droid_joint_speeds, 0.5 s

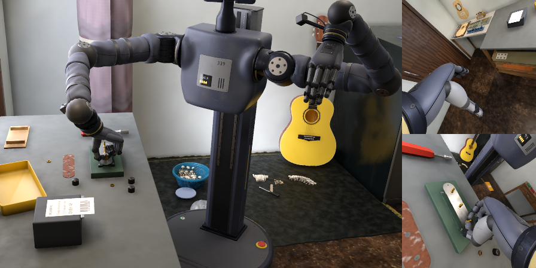R joints 92 29 -107 71 127 -96 -125, 504 -174 36, 0 -1 -100, -96 28 0, 1, tips 18 34 106, 18 57 108, 7 44 70, -10 40 62, -21 40 56. L joints 23 92 25 117 97 -99 29, 374 410 346, 0 0 -100, -100 0 0, 96, tips 15 12 123, 21 -106 124, 4 -106 125, -13 -107 122, -28 -104 102. Torso joints 587. Camera 1607 669 740, -83 -39 -40, -45 89 6

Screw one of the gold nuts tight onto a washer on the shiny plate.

[0.10, 0.61, -0.10, 0.65, 0.10, 1.24, 1.62, 1.00, 0.000, 0.000, 0.000, 0.000, 0.000, 0.000, 0.000, 0.000, -0.006, 0.000, 0.002, -0.006, -0.001, 0.002, -0.007, -0.11, -0.01, 0.11, 0.00, 0.00, -0.01, 0.00, 0.00, 0.000, 0.000, 0.000, 0.000, 0.000, 0.000, 0.000, 0.000, 0.000, 0.000, 0.000, 0.000, 0.000, 0.000, 0.000, 0.000]
